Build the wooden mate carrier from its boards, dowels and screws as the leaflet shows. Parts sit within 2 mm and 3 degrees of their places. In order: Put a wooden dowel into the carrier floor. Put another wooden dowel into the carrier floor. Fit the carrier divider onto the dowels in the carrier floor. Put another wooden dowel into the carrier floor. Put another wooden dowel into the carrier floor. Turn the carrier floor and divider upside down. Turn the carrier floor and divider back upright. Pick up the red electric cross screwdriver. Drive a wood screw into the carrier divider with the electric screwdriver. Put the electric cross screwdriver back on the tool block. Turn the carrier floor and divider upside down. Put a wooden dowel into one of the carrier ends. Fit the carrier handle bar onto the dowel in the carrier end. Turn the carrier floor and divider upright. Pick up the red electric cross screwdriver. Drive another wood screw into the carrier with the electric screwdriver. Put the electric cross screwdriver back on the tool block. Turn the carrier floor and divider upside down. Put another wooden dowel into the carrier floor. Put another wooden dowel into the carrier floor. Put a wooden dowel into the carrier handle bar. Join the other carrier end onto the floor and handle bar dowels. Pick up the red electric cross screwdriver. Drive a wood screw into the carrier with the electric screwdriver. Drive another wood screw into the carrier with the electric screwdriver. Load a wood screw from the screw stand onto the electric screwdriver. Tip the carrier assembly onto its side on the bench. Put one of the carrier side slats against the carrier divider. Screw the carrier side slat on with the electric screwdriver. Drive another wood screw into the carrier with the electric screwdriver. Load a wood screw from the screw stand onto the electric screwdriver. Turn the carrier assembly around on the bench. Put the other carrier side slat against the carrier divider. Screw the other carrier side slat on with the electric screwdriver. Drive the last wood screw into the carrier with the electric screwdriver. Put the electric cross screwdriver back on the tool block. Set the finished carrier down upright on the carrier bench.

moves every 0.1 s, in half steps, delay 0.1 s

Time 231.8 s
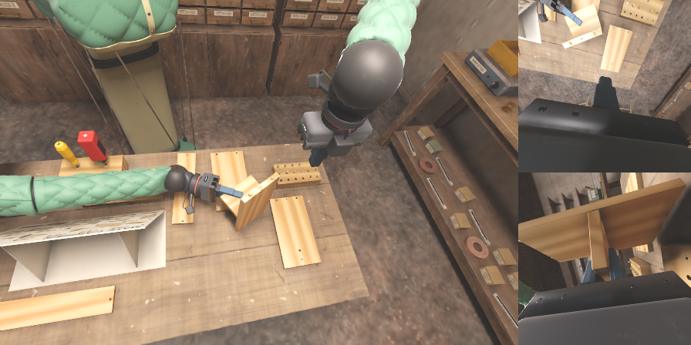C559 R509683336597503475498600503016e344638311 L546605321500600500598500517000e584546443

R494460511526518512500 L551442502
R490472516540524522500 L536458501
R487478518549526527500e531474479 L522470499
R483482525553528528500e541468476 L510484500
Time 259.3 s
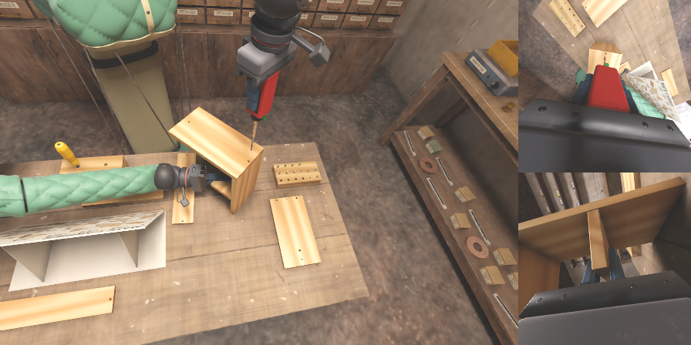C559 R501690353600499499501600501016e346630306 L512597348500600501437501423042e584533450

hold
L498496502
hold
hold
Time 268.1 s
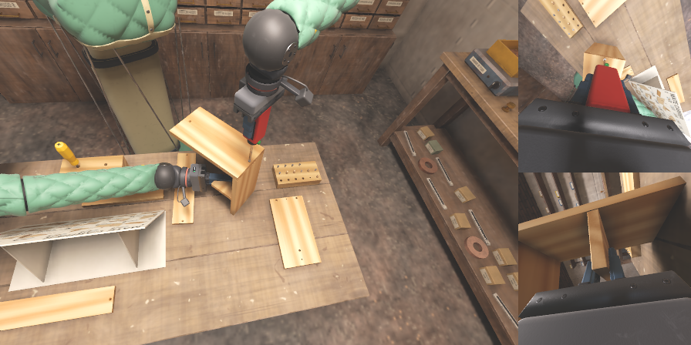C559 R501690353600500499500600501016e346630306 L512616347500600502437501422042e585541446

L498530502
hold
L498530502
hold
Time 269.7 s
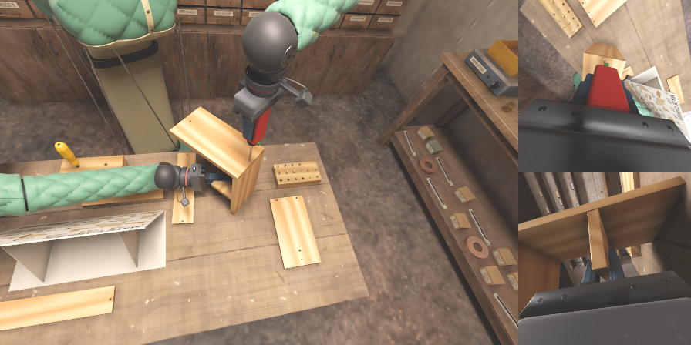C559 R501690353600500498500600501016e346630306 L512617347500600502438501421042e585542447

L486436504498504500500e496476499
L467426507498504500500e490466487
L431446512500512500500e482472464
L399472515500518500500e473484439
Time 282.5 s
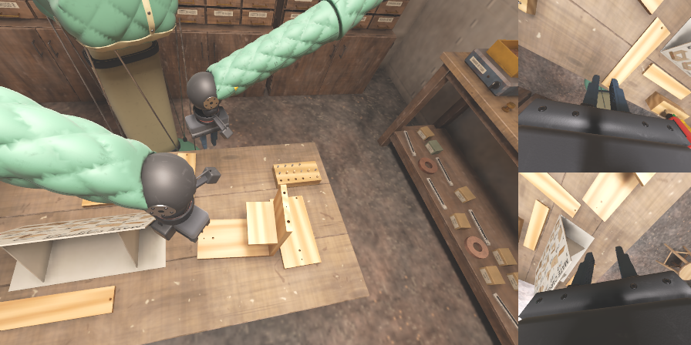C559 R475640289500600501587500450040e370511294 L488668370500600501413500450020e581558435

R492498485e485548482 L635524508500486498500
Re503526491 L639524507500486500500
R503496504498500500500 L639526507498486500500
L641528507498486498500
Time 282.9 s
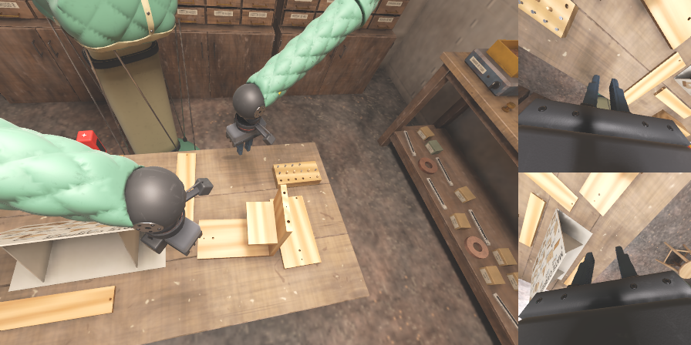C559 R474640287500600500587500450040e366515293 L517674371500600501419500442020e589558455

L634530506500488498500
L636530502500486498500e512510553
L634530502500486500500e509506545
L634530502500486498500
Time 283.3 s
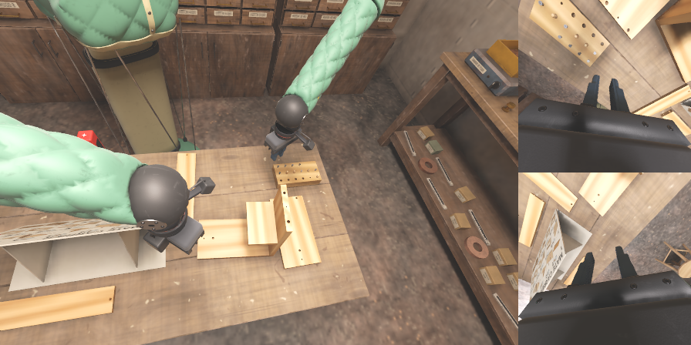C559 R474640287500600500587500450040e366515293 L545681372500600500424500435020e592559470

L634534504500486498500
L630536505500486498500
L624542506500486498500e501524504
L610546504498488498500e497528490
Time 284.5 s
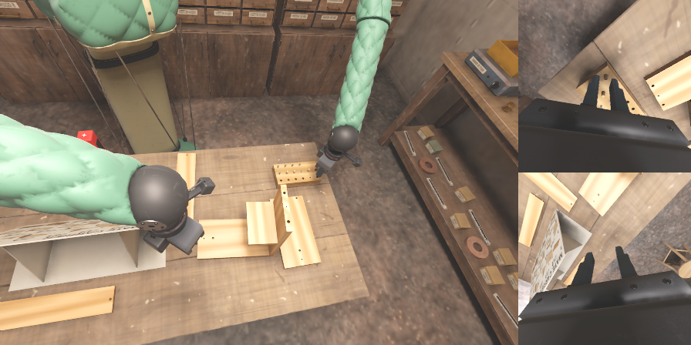C559 R474640287500600500587500450040e366515293 L586703374501600500435500424020e592570475

hold
hold
hold
R494498499 L496496499
R492498499 L493496497
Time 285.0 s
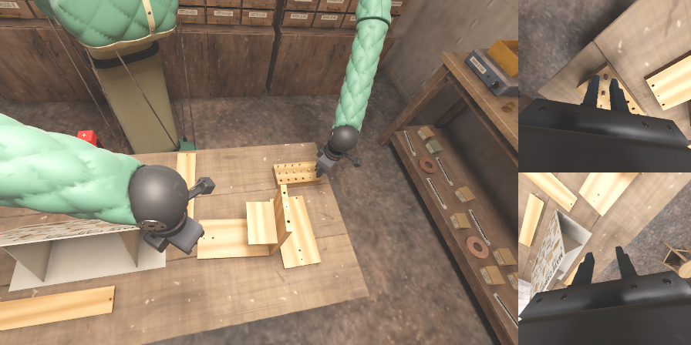C559 R474640287500600500587500450040e366515293 L586703373501600500435500424020e592570474

hold
hold
hold
hold
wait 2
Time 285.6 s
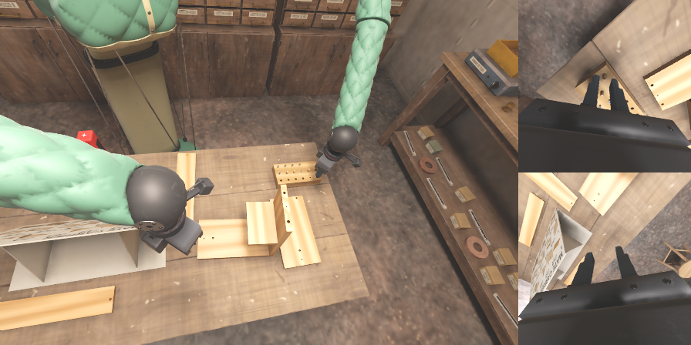C559 R474640287500600500587500450040e366515293 L586703373501600500435500424020e592570474

L496506501
L496516501
L496524503
L498520500
L498512502
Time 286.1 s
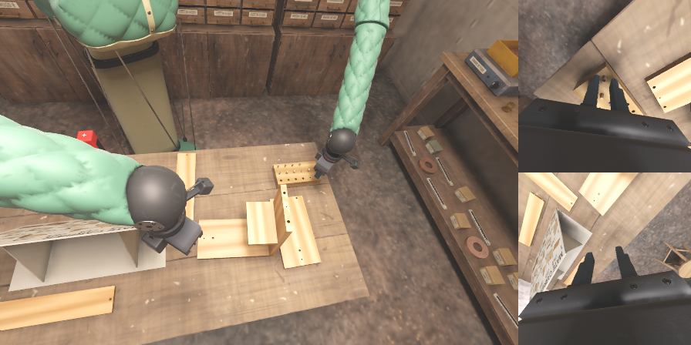C559 R474640287500600500587500450040e366515293 L585707373501600500435500424020e592573472

hold
hold
hold
hold
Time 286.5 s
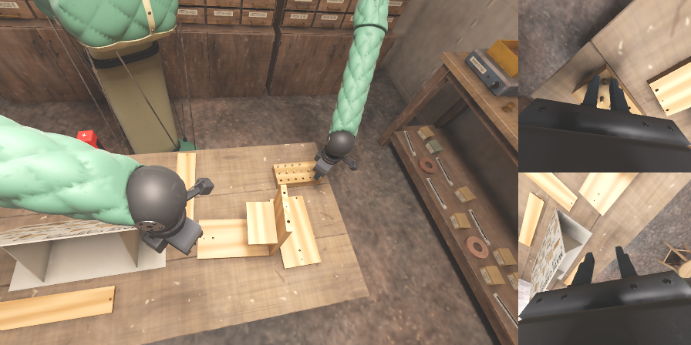C559 R474640287500600500587500450040e366515293 L585709373501600500435500424020e592573472

hold
L498496500500500500480
hold
hold
hold
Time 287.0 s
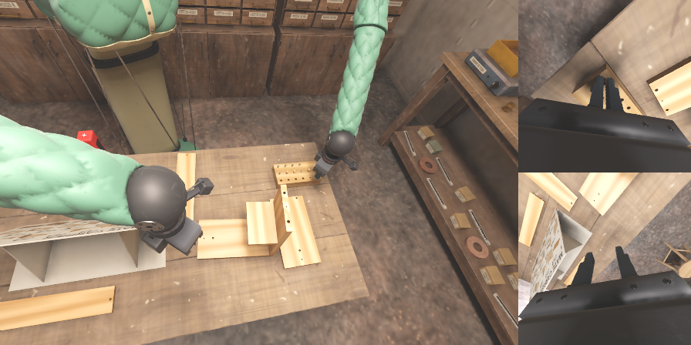C559 R474640287500600500587500450040e366515293 L585709373500600500435500424006e592573472

L496488501
L496474501
L496460501
L494454501e501482492
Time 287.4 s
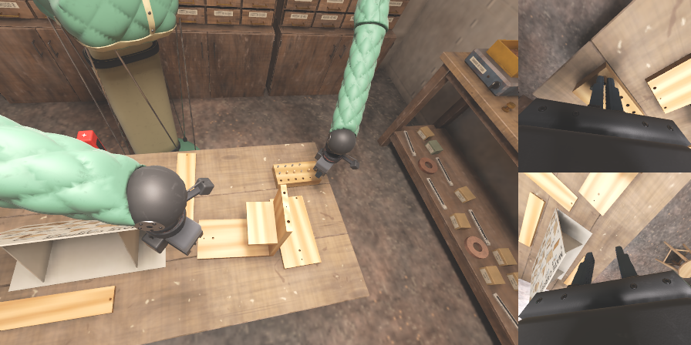C559 R474640287500600500587500450040e366515293 L585705373501600500435500424006e592571474

L476456500
L447464496
L416474490502498500500
L388478480500496500500e493502451
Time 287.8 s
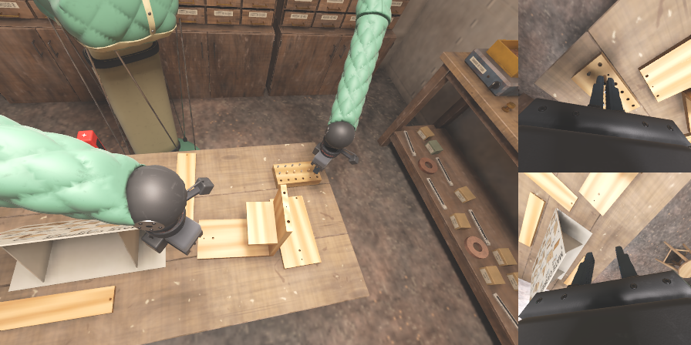C559 R473640287500600500587500450040e366516293 L576698372501600500436500424006e592567474

L372480471500488500500e488506433
L369480465500476500500e484512421
L375486460500466500500e481516416
L380490457500458500500e479522416
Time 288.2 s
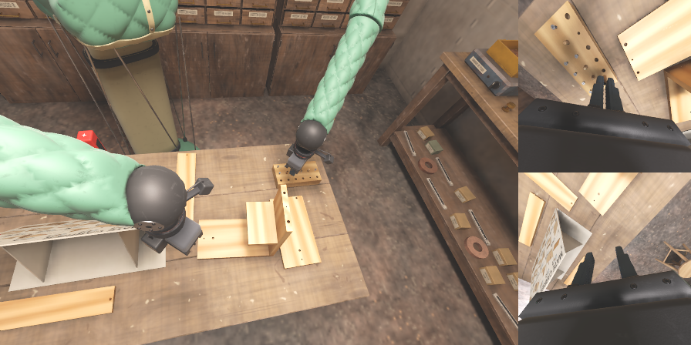C559 R473640286500600500587500450040e366515293 L550695365501600500448501415006e590568461

L385488450500452500500e474524411
L387490448500448502500e470530409
L394492443500446500500e466532408
L400496440498444500500e462534409
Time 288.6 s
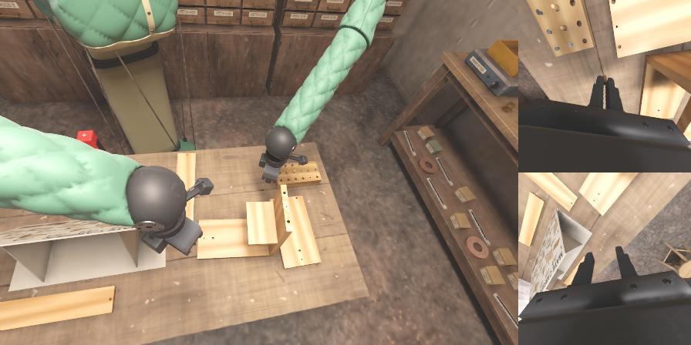C559 R474640286500600500587500450040e366515293 L528693354500600501482501402006e585572445

L406498437498442500500e458536409
L409498435498440500500e454540412
L413502432500440500500e450542412
L418502427500442500500e447542415
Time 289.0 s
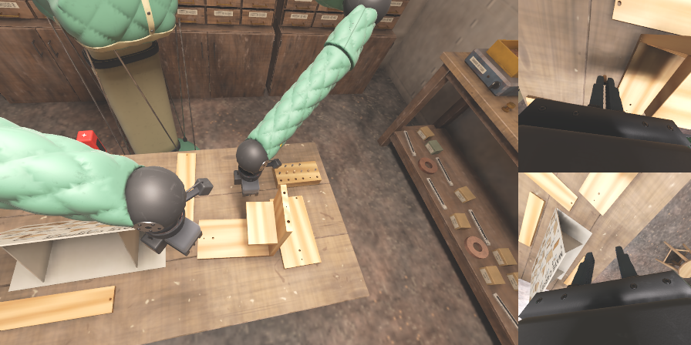C559 R473640286500600500587500450040e366515293 L509694340500600500523500403006e577578428

L420506423498442500500e441544414
L427508420498442500500e437544416
L435514417498446500500e433546419
L445518417500456500500e432546425
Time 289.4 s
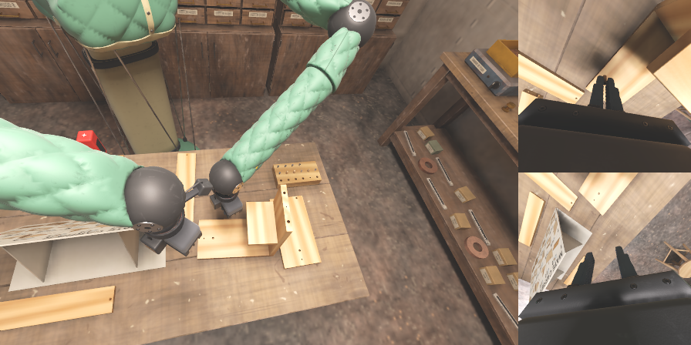C559 R473640286500600500587500450040e366515293 L494696323500600501560500420006e565585412

L461518429498470500500e440540440
L476524445
L489526467498496498500
L498526488
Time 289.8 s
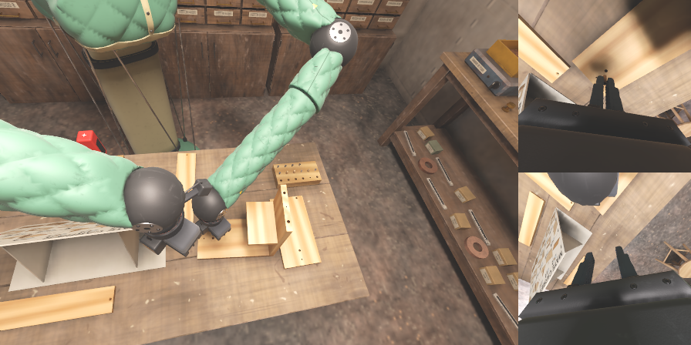C559 R473640286500600500587500450040e366515293 L488701310500600500570500429006e556591403

L500520500
hold
hold
hold
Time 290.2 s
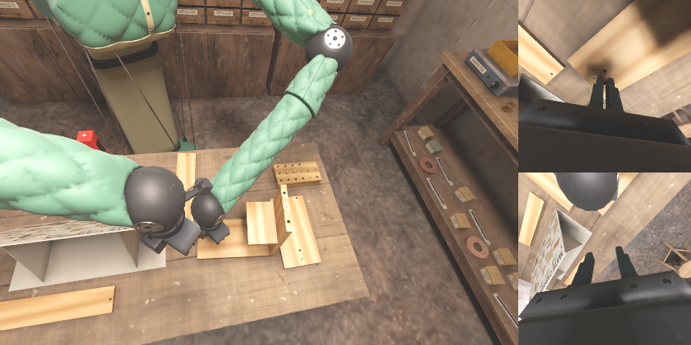C559 R473640286500600500587500450040e366515293 L488704310501600500570500429006e555593402

hold
hold
L503498506
L505498505
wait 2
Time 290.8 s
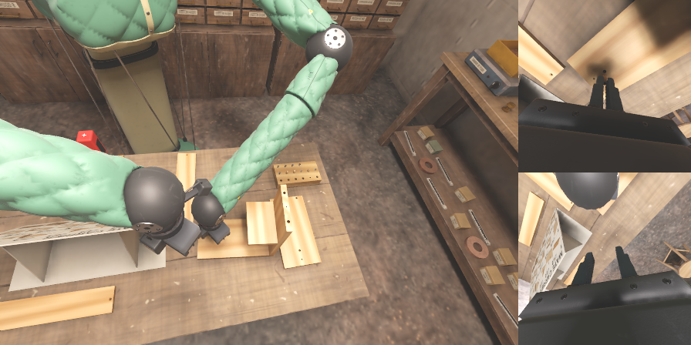C559 R473640286500600500587500450040e366515293 L488705310501600500570500429006e555593402

hold
hold
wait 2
L501512504500500502500
L499526504
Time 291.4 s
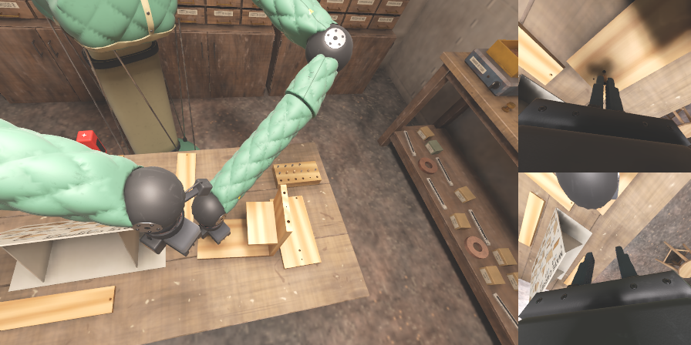C559 R473640286500600500587500450040e366515293 L488705310500600500570500429006e555594403

L499530504
L498522502
L500518502
L501516504e484516490
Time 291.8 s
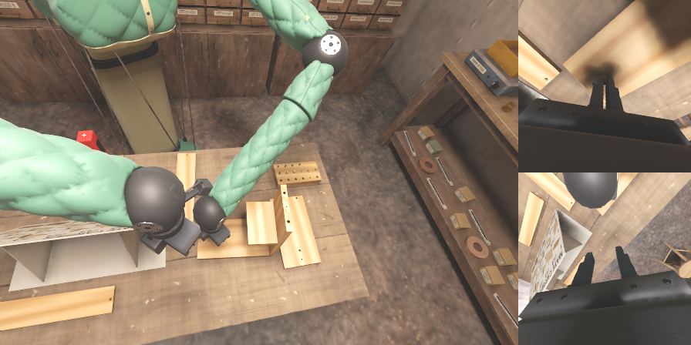C559 R473640286500600500587500450040e366515293 L488711310500600501570501429006e554598402

L501518504
L501522504
hold
hold
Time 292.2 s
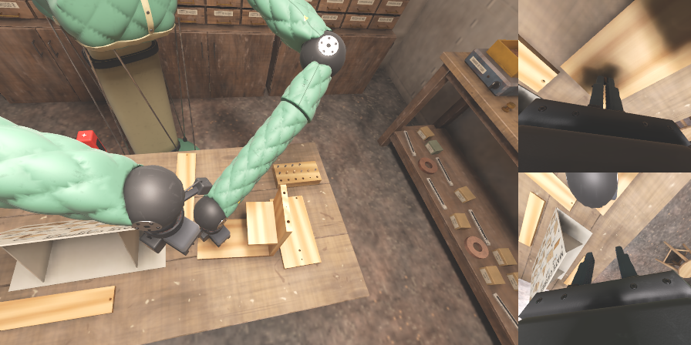C559 R473640287500600500587500450040e366515293 L488712310500600500570500429006e553598402

hold
L501506504
L501498504
L501496504
L501496504500500500510
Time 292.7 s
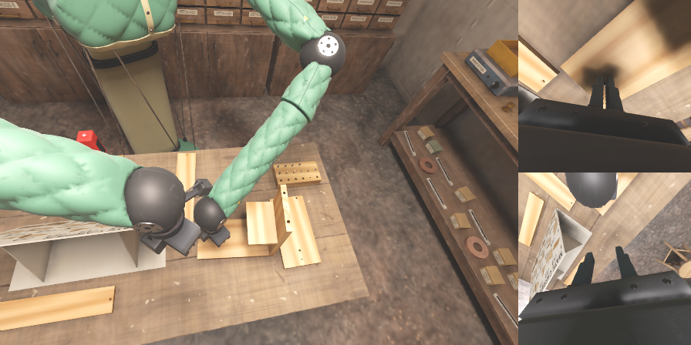C559 R473640286500600500587500450040e366515293 L488712310500600500570500429006e553598402

L501496504500500500508
hold
L499496504
R497498507
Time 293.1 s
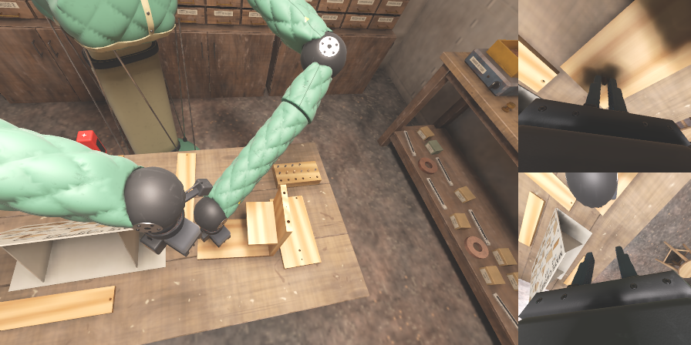C559 R473640286500600500587500450040e366515293 L488712310500600500570501429014e553598402

R488500516500496498500e488536488
R476502532499490496534e461556482
R457508549501474492500e421586475
R443514563500458488500e397602477
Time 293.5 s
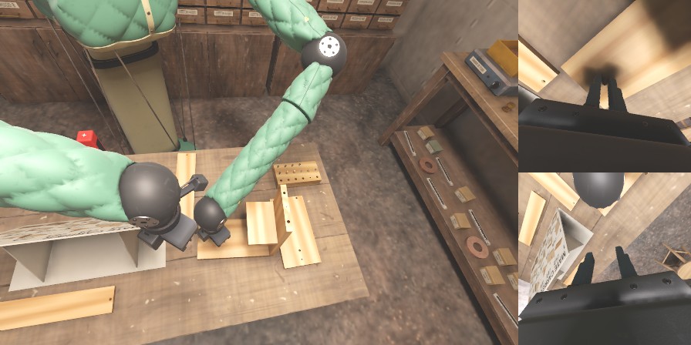C559 R470641290502600500589498454042e356523290 L488712310500600501570501429014e553598402

R431524567500444484500e397588487
R430530569497438480500e398582497
R429536567495436479500e393584504
R427542564493438479500
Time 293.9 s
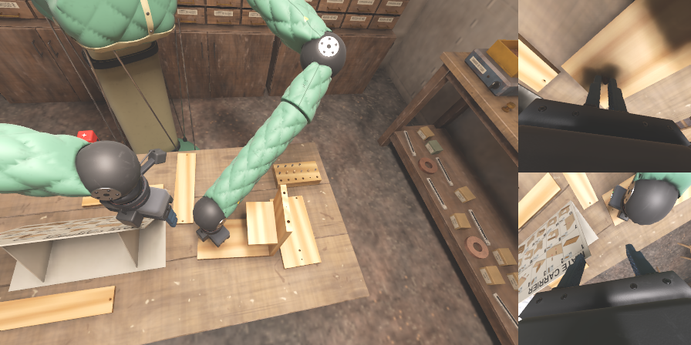C559 R456646303514599502599486493074e331540289 L488712310500600500570500429014e553598402

R426546560491440479500
R424548560489440479500e399576525
R422550558487440480500
R418556557487442480500e395574540 Le489510492
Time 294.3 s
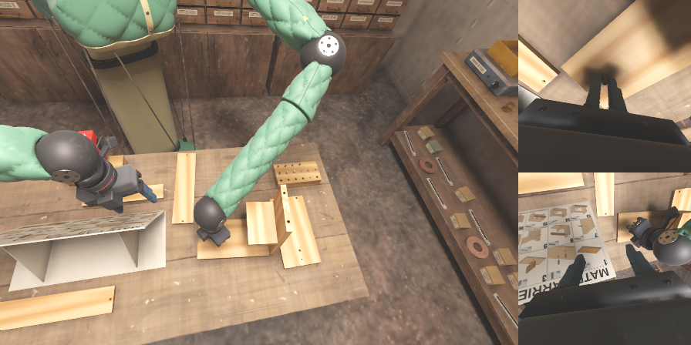C559 R440656315528596504589473536074e308553295 L488712310500600500570501429014e553598402

R423554552485444480500e404564545 Le491508493
R423558550483446480500e408552546
R424558548481448479500e422532546
R424560548479448479500e424526548
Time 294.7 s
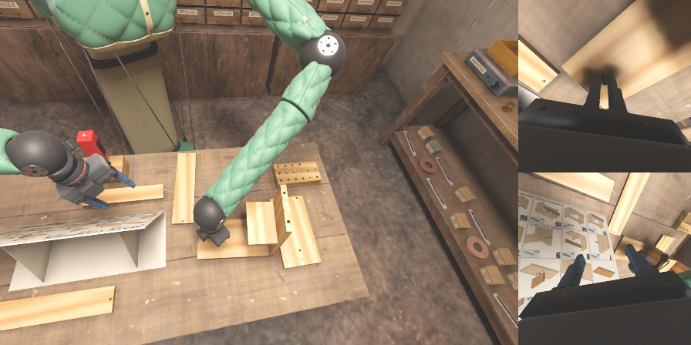C559 R424668325539592507563468571074e288563305 L488712310500600500570501429014e553598402

R420564548477448479500e429522549
R420568546477450479500
R421568542475452480500
R421574542475454480500 L500498502
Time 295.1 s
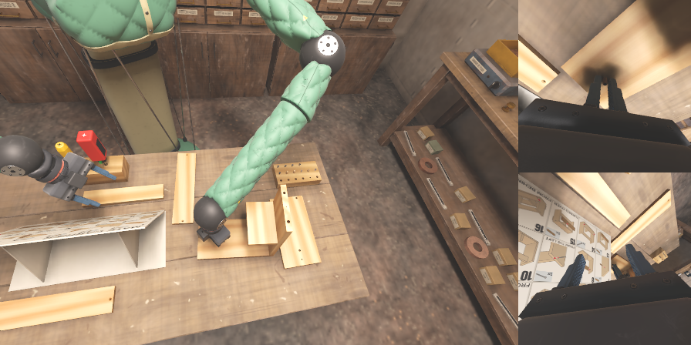C559 R408682334550586509528474593074e272568317 L488712310500600500570501429014e553598402

R425576540472456478500
R427578537472456478500
R440570529477464483500
R457562523482474487500
